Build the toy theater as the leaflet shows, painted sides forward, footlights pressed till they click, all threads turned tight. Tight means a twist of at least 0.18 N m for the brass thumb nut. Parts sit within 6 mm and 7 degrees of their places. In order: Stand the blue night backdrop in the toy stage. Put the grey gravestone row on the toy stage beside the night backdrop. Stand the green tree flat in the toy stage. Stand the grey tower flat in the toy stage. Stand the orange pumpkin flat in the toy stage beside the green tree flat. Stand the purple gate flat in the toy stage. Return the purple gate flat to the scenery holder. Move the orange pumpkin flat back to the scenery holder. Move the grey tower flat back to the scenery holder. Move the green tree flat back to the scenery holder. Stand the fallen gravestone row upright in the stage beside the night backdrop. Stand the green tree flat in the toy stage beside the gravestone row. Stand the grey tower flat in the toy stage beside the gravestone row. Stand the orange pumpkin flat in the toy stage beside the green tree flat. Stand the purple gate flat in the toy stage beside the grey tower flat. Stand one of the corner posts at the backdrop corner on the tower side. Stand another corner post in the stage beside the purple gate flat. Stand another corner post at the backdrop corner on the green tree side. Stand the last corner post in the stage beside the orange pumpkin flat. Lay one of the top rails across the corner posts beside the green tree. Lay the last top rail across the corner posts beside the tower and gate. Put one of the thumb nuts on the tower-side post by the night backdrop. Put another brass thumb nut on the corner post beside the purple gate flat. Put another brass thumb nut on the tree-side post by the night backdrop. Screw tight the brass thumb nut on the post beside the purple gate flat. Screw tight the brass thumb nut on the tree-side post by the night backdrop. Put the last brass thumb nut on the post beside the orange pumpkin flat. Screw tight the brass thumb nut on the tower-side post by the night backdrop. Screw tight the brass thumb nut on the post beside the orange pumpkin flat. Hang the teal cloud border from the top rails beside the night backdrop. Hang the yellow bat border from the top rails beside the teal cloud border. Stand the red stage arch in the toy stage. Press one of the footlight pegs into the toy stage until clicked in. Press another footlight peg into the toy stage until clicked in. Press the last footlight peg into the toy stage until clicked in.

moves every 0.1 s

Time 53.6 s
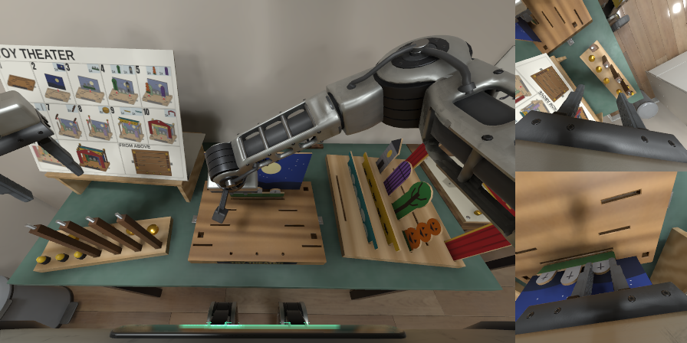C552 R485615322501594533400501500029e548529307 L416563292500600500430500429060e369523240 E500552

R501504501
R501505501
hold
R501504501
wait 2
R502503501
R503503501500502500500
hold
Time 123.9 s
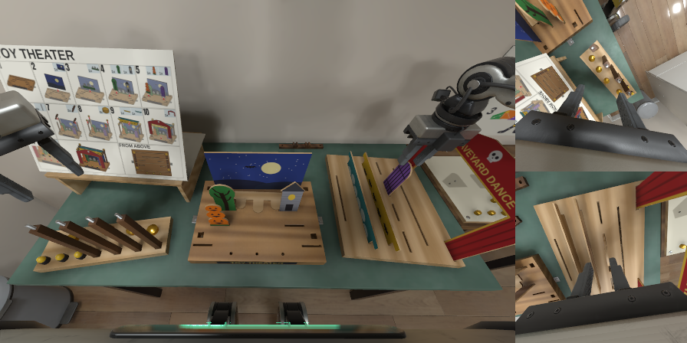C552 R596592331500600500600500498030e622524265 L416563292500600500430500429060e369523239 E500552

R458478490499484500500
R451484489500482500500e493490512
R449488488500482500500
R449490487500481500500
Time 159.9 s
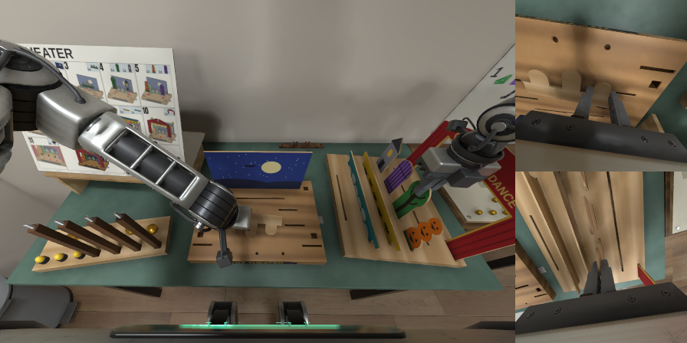C552 R599600312500600500600500492003e628526249 L482622301503597526401500510029e424529304 E500552

L500484500
L500481500499499500500
L499482500497498500500
L497484499492494501500
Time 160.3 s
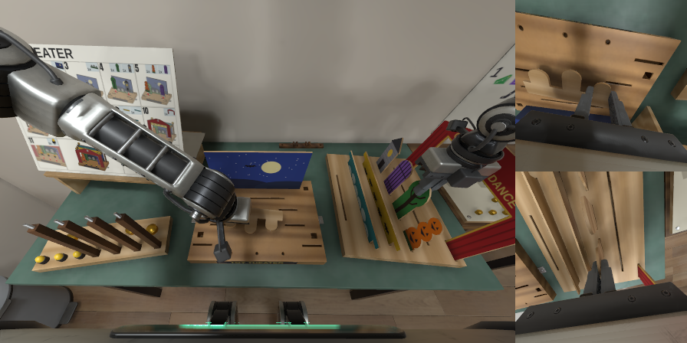C552 R599600313500600500600500492003e628526249 L481615301502597523400500508029e422523304 E500552

L495485498486489501500
L495483497482486500500
L495481497480485499500
L495479497480484498500
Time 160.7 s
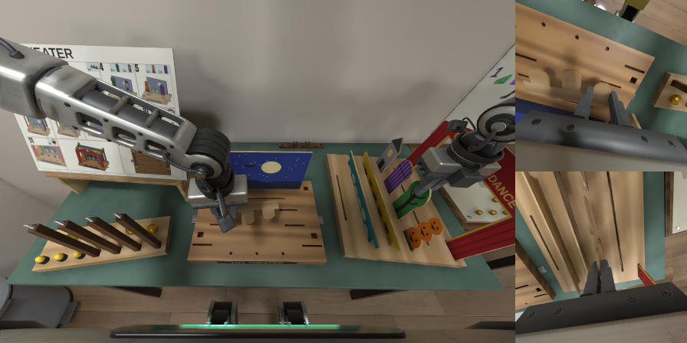C552 R599600313500600500600500492003e628526249 L479607300500600496401500487029e416519302 E500552

L495479496479483496500
L496478496479483495500
L496478496479484494500
L497478497480484493500
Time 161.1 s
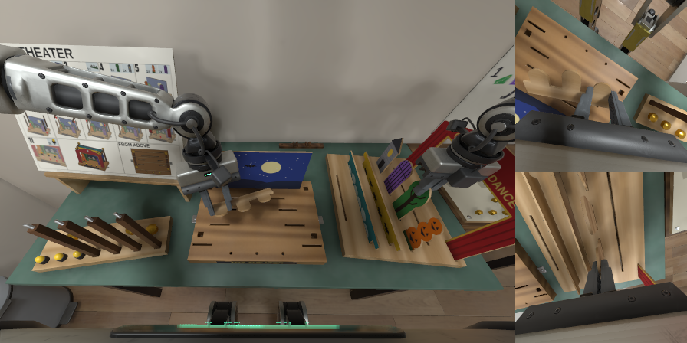C552 R599600313500600500600500492003e628526249 L478597298513594468407500463029e407520297 E500552

L497478498481484492500
L498477498481484490500
L499477499482484489500
L499477500483484489500
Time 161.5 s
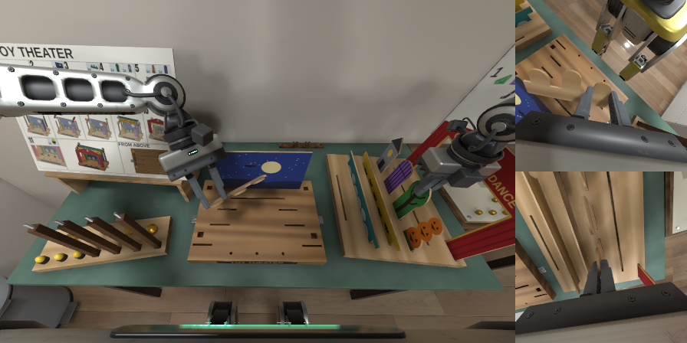C552 R599600312500600500600500492003e628526249 L477587298536579450419500442029e398524291 E500552

L499479500485485489500e482506485
L499484500489489491500
L499489500493493494500
L500494500496496497500
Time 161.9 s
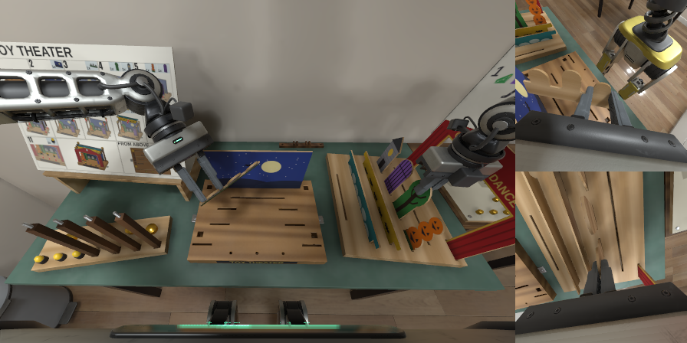C552 R599600313500600500600500492003e628526249 L476580298553566446428500430029e392525286 E500552

L500497500498498498500
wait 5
R500500500500500500521
hold
hold
hold
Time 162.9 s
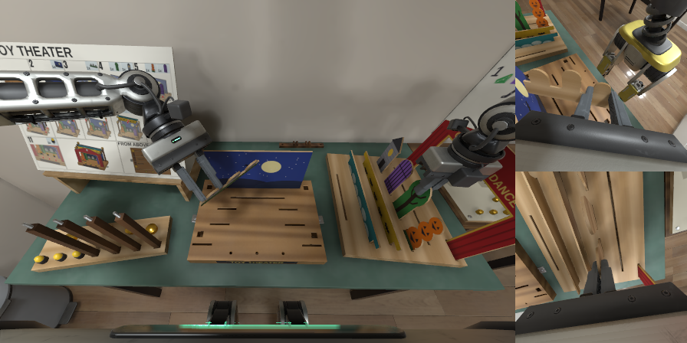C552 R599600312500600500600500492003e628526249 L476580298554564446429500430029e391526286 E500552

hold
hold
hold
hold
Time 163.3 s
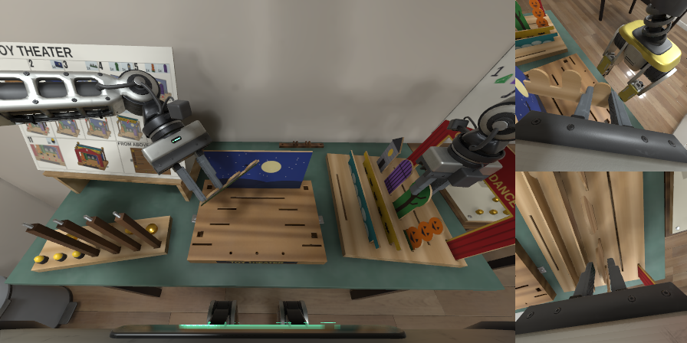C552 R599600313500600500600500492024e628526249 L476580298554564446429500430029e391526286 E500552

R499495500500499500500
R498485500500498500500
R493474500498492500500
R486466499496483500500
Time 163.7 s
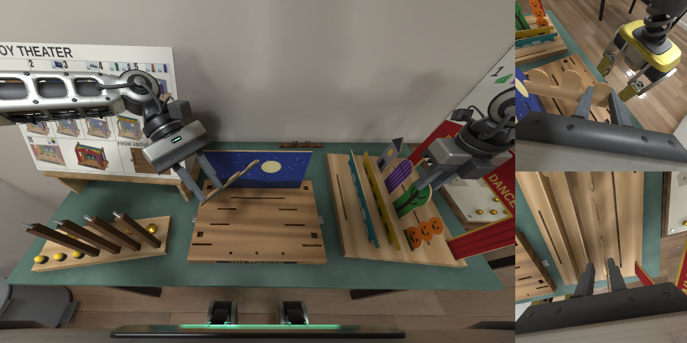C552 R597592312500600498600500501024e628525248 L476580298554564446429500430029e391526286 E500552

R479465498495475500516
R475469497495470499500e495486517
R474475497494467498500
R474480498494467498500
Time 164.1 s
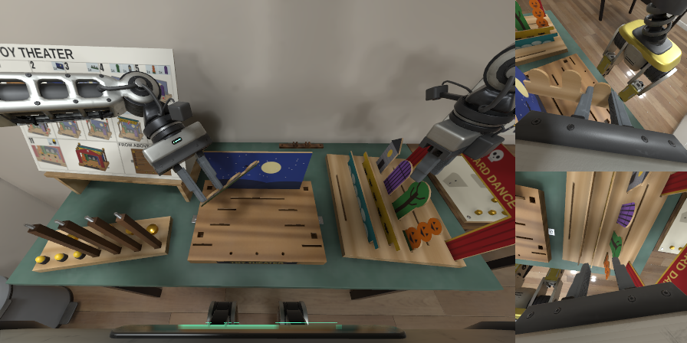C552 R587580311505599491589500545040e626521255 L476581298554564446429500430029e391526286 E500552

R475484498494468497500
R475486498495468497500
R475488499496467496500
R475489499496467496500e485485524
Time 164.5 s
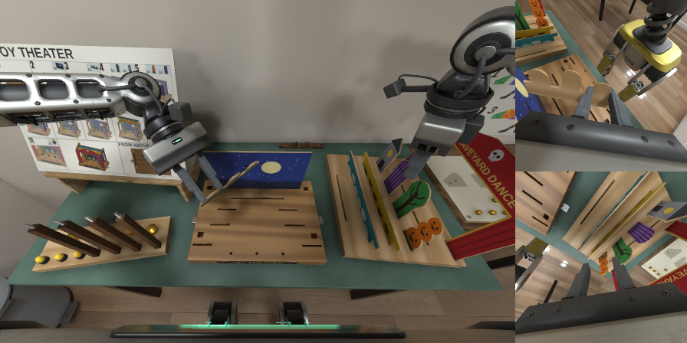C552 R576574310516598489557500582040e621516266 L476580298554564446429500430029e391526286 E500552

R475490500496468495500
R475491500497468494500
R475492500498468494500
R475493501499468495500
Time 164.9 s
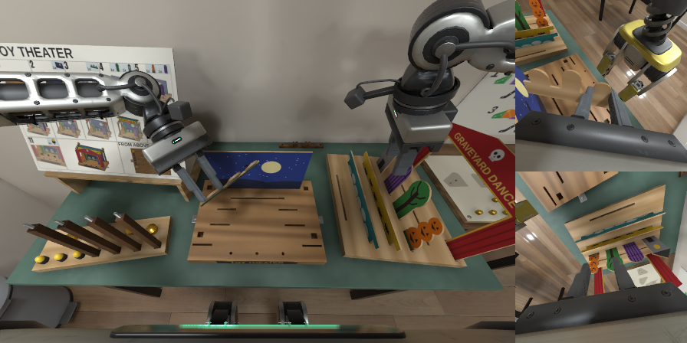C552 R565570310528596496512500599040e613510276 L476580298554564446429500430029e391526286 E500552

R475494502500467495500
R474494502501467495500e481488517
R474495502501468494500
R474495502502468494500
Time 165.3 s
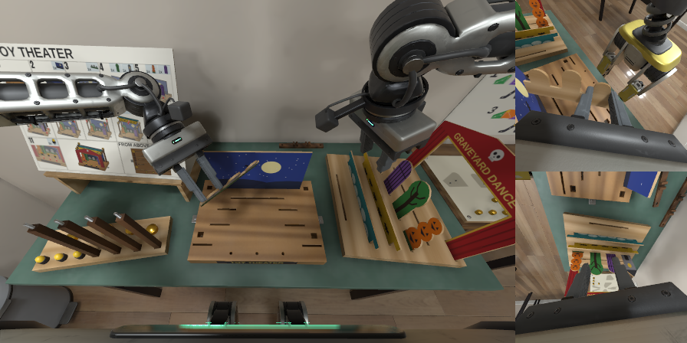C552 R553568311535593513464500593040e604505284 L476580298554564446429500430029e391526286 E500552

R473496502503468495500
R472496503503468496500
R472497503504467496500
R471498503505467496500e485492508
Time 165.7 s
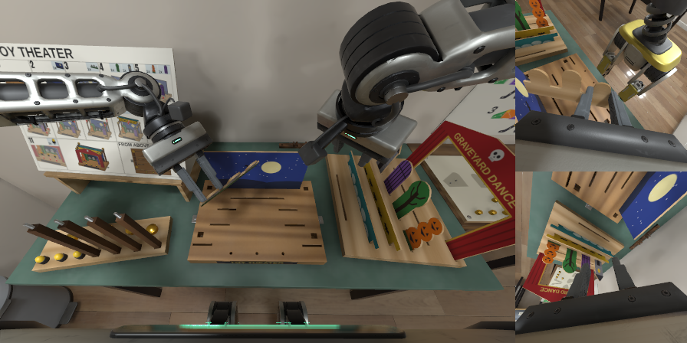C552 R541566312529589534424500565040e597503289 L476580298554564446429500430029e391526286 E500552

R470498502505468497500e486492507
R470498502505468497500e489495506
R470500502505468498500e492498504
R469501501506468499500
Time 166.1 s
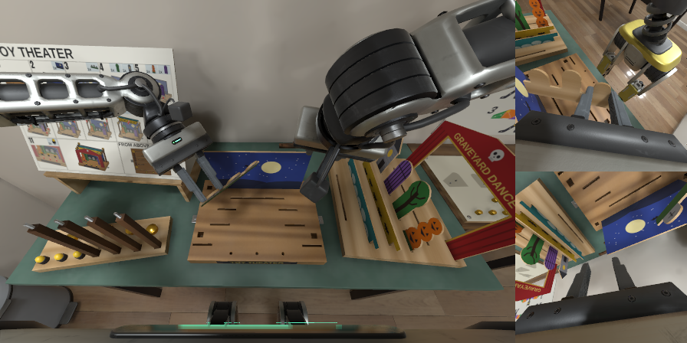C552 R528566313512585552402500522040e591500292 L476580298554564446429500430029e391526286 E500552

R469500500506467500500
R468501500506467500500
R468502500506468501500
R468504499506468502500
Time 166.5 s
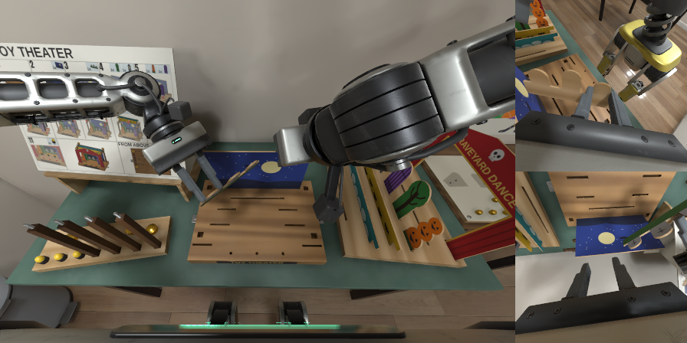C552 R514566313484580558404500473040e591502293 L476580298554564446429500430029e391526286 E500552

R469505499506468503500
R469507498505468503500e508511499
R473509497504473503500
R480510498503480503500
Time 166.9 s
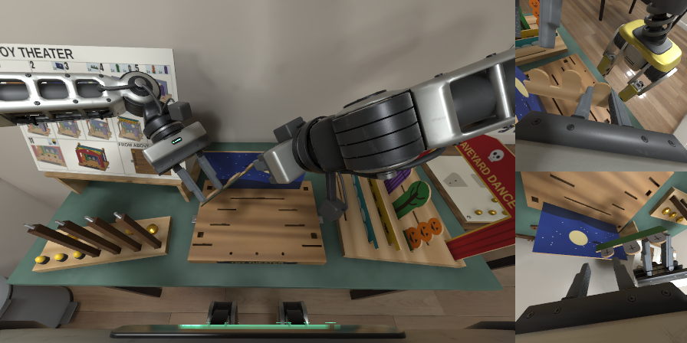C552 R502570311457574551424500436040e594508293 L476580298554564446429500430029e391526286 E500552

R488510498502488502500
R495507499501494501500
R498504499
R500502500
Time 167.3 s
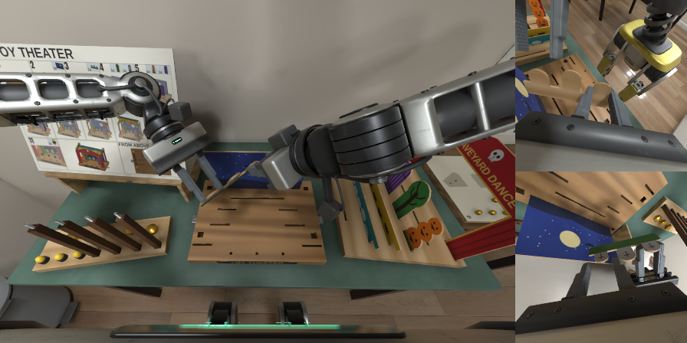C552 R499573311452573548429500429040e595511294 L476580298554564446429500430029e391526286 E500552

hold
hold
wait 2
R496505504
R493510508
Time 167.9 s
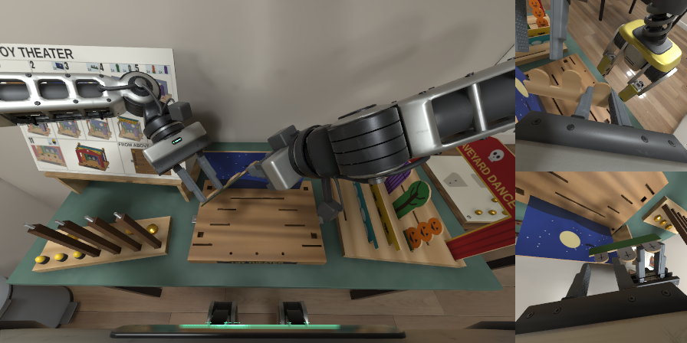C552 R499573312452573548429500429040e594512295 L476580298554564446429500430029e391526286 E500552

R490513510501499500500
R490513509
R492512507
R494509506
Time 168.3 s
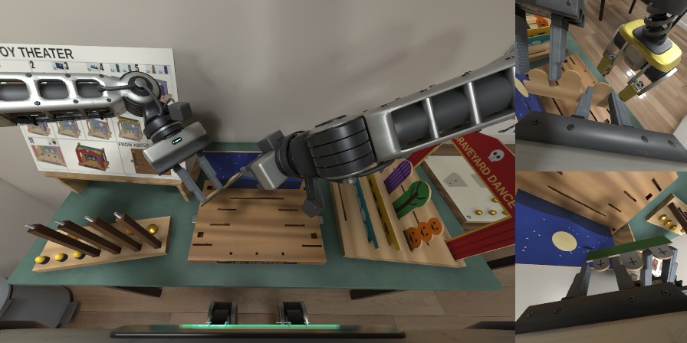C552 R495579315451573548430500429040e590516298 L476580298554564446429500430029e391526286 E500552

hold
R499501501
hold
R500500500501500500460
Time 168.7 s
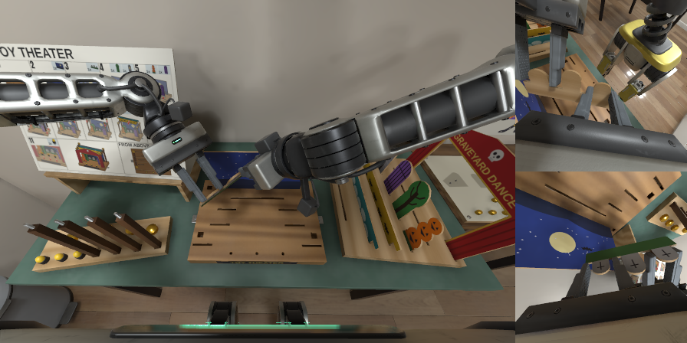C552 R494580316451573549430500429039e589517299 L476580298554564446429500430029e391526286 E500552

hold
R500500500
hold
hold
hold
L500500500500500500511
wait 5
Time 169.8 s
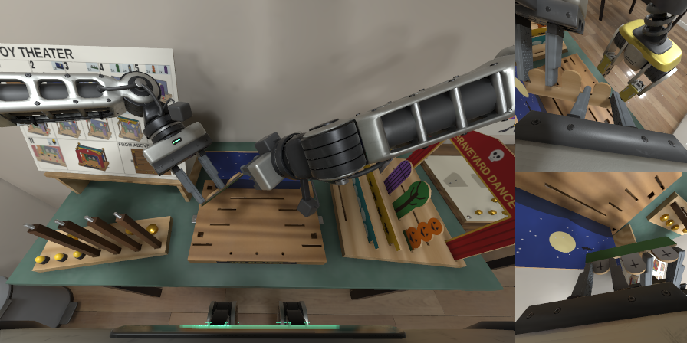C552 R494580316451572549430501429029e589517299 L476581298554564446429500430040e391526286 E500552

hold
hold
L497496503
L492490509
L489486512
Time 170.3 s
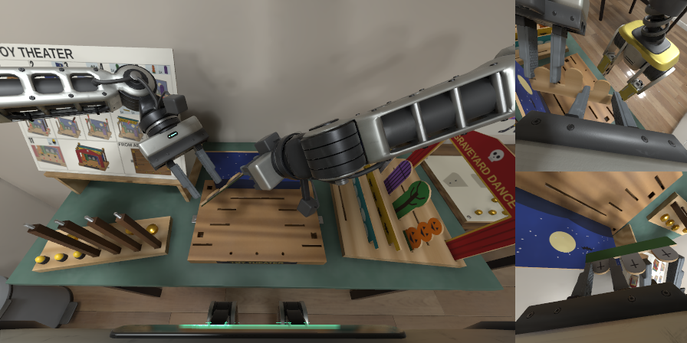C552 R494580316451572549430501429029e589517299 L474578300554565446429500429040e391526285 E500552

L490485510
L488484506501500501500
L483480501503500504500
L473478496507500507520
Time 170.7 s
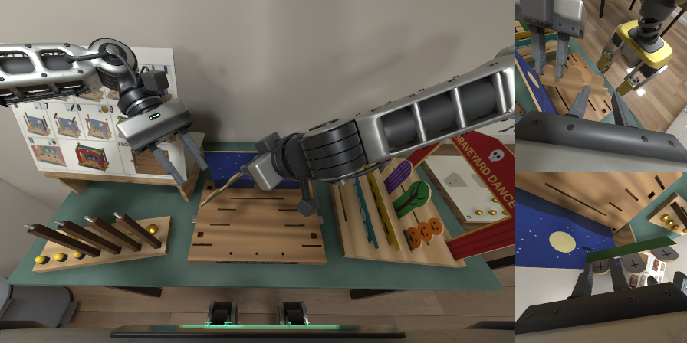C552 R494580316451572549430501429029e589517299 L468570302551568448429500429041e388522282 E500552

L460479493511500511500
L449482492513500514500
L445485492515500515500e477490460
L444489491515500515500e478496457
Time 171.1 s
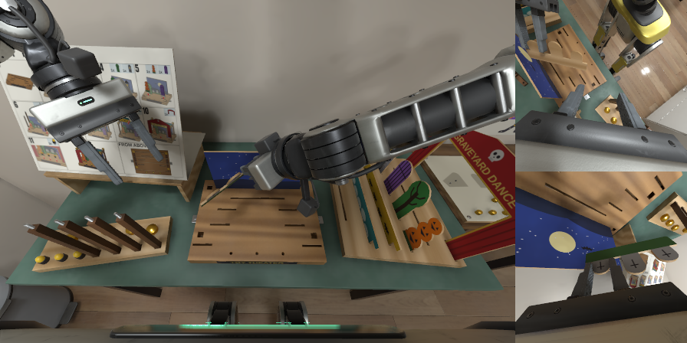C552 R494580316451572549430501429029e589517299 L446562299536586465430501429060e378517267 E500552

L442492491515500516500e481502457
L441494492515500516500
L441496492515500516500
L443499492515500516500
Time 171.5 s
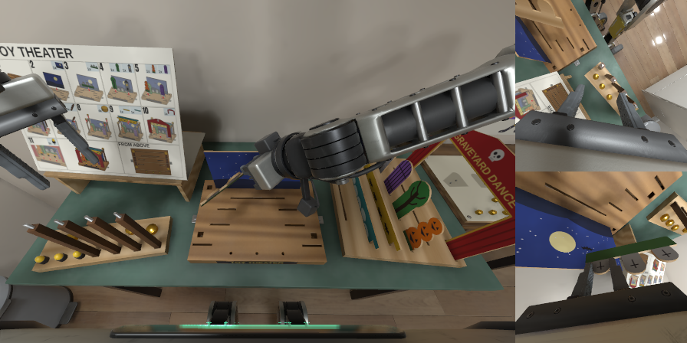C552 R494580316451572549430501429029e589517299 L421560295515598486430501429060e371520248 E500552

L446503492514501515500
L458507494510501512500
L474510497506500508500
L488508499503500504500
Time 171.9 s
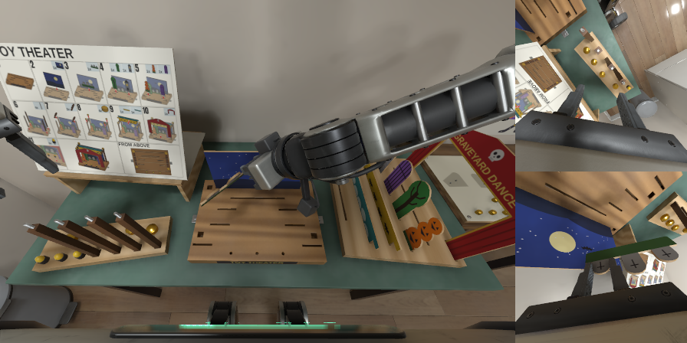C552 R494580316451572549430501429029e589517299 L406563293500600500430500429060e369527234 E500552

L496504499
L499501500
hold
hold
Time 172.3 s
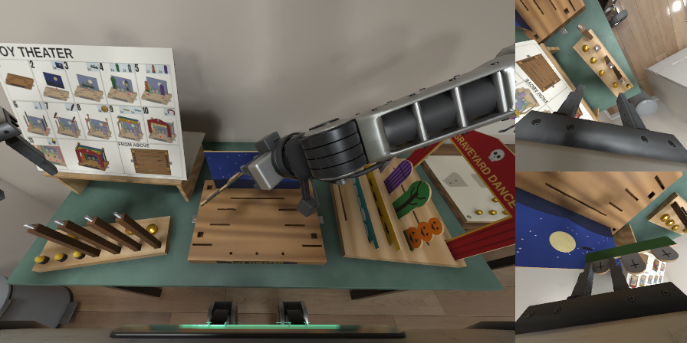C552 R494580316451572549430501429029e589517299 L405563292500600500430500429060e369528233 E500552

R504508502497505498500
R509517504495512496500
R515527505492519494500
R519534506489524493500e482511509
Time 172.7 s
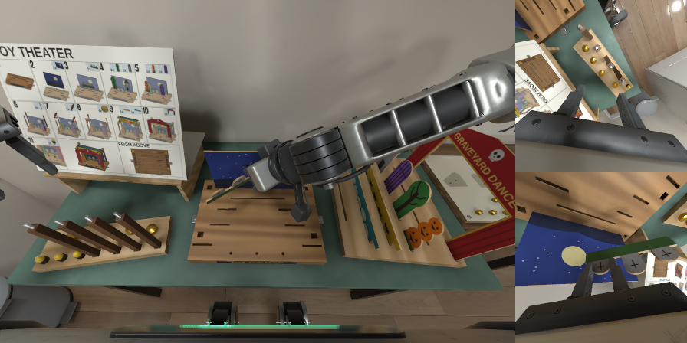C552 R499588318467580550417500445029e585520301 L405563292500600500430500429060e369528233 E500552

R521539506486526493500
R521541506485527493500
R521539505485527495500
R519535504486525497500
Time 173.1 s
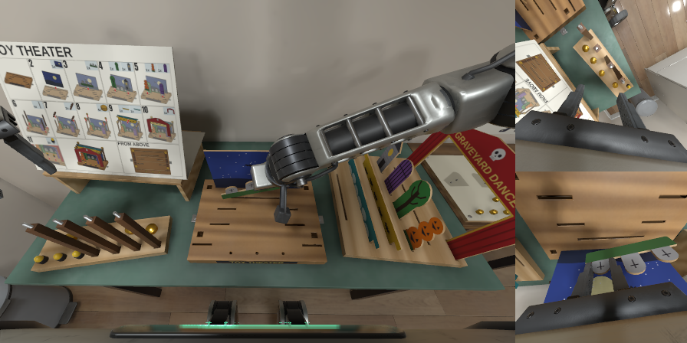C552 R508605321492592539402500482029e579527304 L405563292500600500430500429060e369528233 E500552

R514526503489519499500
R508517502493513500500
R504509501496507500500
R502505500498503500500
